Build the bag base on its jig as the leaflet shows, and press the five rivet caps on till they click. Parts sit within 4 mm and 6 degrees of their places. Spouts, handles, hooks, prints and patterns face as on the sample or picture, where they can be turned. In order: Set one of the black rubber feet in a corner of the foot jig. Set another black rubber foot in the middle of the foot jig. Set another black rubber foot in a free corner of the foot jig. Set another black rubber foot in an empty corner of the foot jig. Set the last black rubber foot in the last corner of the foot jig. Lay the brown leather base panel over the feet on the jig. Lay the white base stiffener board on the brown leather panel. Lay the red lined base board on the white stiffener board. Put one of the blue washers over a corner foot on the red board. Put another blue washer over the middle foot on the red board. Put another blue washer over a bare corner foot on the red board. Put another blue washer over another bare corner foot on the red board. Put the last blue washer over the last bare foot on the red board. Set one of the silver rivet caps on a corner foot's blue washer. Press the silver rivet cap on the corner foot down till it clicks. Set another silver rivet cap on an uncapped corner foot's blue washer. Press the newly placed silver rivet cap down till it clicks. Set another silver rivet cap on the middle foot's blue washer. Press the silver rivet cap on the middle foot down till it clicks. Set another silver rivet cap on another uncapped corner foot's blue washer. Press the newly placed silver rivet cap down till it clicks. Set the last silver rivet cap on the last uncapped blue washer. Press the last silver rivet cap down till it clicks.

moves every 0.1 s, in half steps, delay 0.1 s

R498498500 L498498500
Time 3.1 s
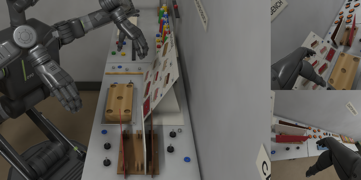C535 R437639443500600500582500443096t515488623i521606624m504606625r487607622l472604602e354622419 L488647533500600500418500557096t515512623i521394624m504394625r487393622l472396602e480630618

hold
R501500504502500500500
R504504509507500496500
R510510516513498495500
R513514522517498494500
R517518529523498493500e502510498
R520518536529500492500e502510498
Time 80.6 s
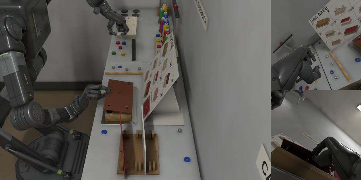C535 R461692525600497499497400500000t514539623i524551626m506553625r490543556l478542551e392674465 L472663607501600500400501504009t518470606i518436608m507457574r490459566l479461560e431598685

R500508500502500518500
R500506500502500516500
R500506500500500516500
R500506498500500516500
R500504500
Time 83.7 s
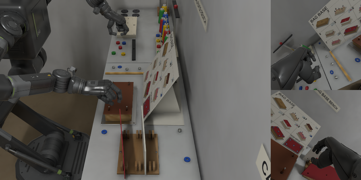C535 R472673484551586500586449501018t515530624i524563626m506563625r490540566l479539560e373618433 L472663607501600500400501504009t518470606i518436608m507457574r490459566l479461560e431598685

R530472442500500535500
R532472442500500535500
R536472439500500535500
R539472434500498535500
R550480429500498535500
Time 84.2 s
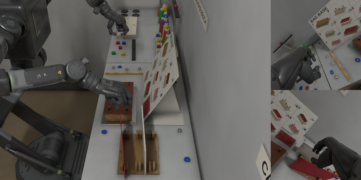C535 R480666467524597499597476501018t515530624i524563626m506563625r490540566l479539560e374616433 L472663607501600500400501504009t518470606i518436608m507457574r490459566l479461560e431598685

R570498429500498537500
R577520442501498531500e599540523
R570536466500498518500e583530524
R550536485
R528526498
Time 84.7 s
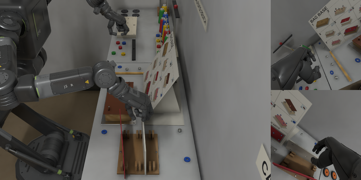C535 R497671453500600501600500502018t515530624i524563626m506563625r490540566l479539560e396625438 L472663607501600500400501504009t518470606i518436608m507457574r490459566l479461560e431598685

R512512499
hold
hold
hold
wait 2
R497496503
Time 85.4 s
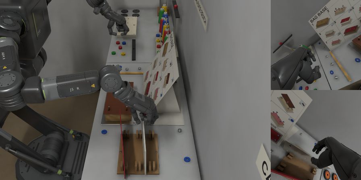C535 R499673453500600500600500502018t515530624i524563626m506563625r490540566l479539560e397626439 L472663607501600500400501504009t518470606i518436608m507457574r490459566l479461560e431598685

hold
hold
hold
R498506502
R498518502
R498526502
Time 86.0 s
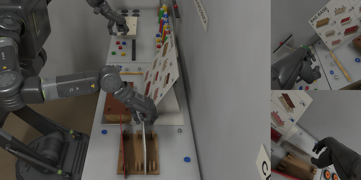C535 R499674453500600500600500502018t515530624i524563626m506563625r490540566l479539560e397626439 L472663607501600500400501504009t518470606i518436608m507457574r490459566l479461560e431598685

R498528500
R500526500
R498522502
R498512502500498500500
hold
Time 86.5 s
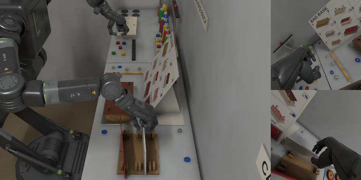C535 R499681453500600500600500502018t515530624i524563626m506563625r490540566l479539560e397628439 L472663607501600500400501504009t518470606i518436608m507457574r490459566l479461560e431598685

hold
hold
Rt500504500i500495500m500496500
hold
Rt500504500i500494500m500496500
Rt500504500i500494500m500495500
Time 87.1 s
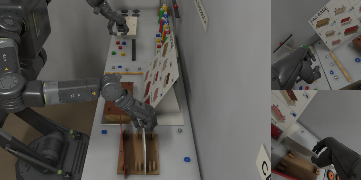C535 R499681453500600500600500503011t515533624i524559626m506560625r490540566l479539560e397628439 L472663607501600500400501504009t518470606i518436608m507457574r490459566l479461560e431598685

Ri500494500
Rt500504500i500494499m500495500
Rt500504500m500495500
Rt499500500i500498499m500498500
Rt500507497i498495498m500498498r500500499l500500499
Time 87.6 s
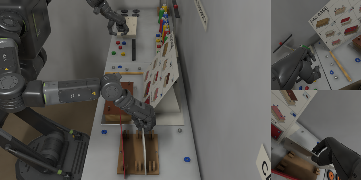C535 R499681453500600500600500503002t515536625i524553625m506553625r490540566l479539560e397628439 L472663607501600500400501504009t518470606i518436608m507457574r490459566l479461560e431598685

Rt501515494i498492497m500495496r500500497l501500497
Rt502521492i497490496m499493496
Rt502519493m499493496r500500497l501501497
R498490502r500500497l501500497
R498480502i497489496l500500498
R498464502r500500497l500500498
